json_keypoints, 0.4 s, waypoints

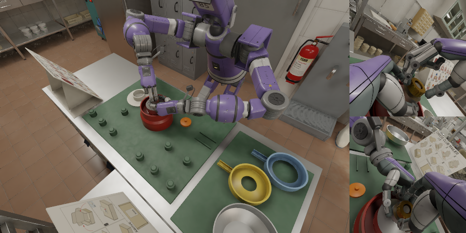R 532 -41 1048, 0 -1 -100, 65 76 -1, 39, tips 15 20 124, 24 74 125, 6 74 125, -10 42 56. L 535 -35 1018, -20 -94 -29, -98 21 0, 26, tips 15 -18 124, 15 -74 126, 6 -44 65, -10 -42 57. Base. Camera 892 434 1585, -46 -44 -77, -66 75 -4
{"right": {"points": [532.6, -40.2, 1167.6, 513.0, -63.5, 1047.9, 551.2, -18.8, 1047.4], "thumb": [15.0, 20.3, 124.0], "index": [24.2, 73.9, 125.2], "middle": [6.2, 74.2, 124.7], "ring": [-10.0, 42.2, 56.5]}, "left": {"points": [558.7, 77.0, 1052.9, 512.4, -30.4, 1017.6, 557.1, -40.0, 1017.8], "thumb": [15.4, -18.4, 124.2], "index": [15.2, -73.9, 125.5], "middle": [6.2, -44.3, 64.8], "ring": [-10.0, -42.1, 57.1]}, "base": [0.0, 0.0, 0.000]}

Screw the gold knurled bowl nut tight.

{"right": {"points": [533.9, -40.4, 1167.8, 538.0, -71.2, 1048.0, 529.1, -11.1, 1047.7], "thumb": [15.0, 18.9, 124.0], "index": [24.1, 74.3, 125.2], "middle": [6.2, 74.4, 124.7], "ring": [-10.0, 40.3, 65.2]}, "left": {"points": [558.8, 77.0, 1052.6, 519.8, -31.9, 1017.4, 549.7, -38.4, 1017.5], "thumb": [15.4, -25.3, 123.2], "index": [15.7, -66.4, 124.4], "middle": [6.2, -45.0, 64.7], "ring": [-9.9, -41.4, 56.6]}, "base": [-0.1, 0.0, 0.000]}
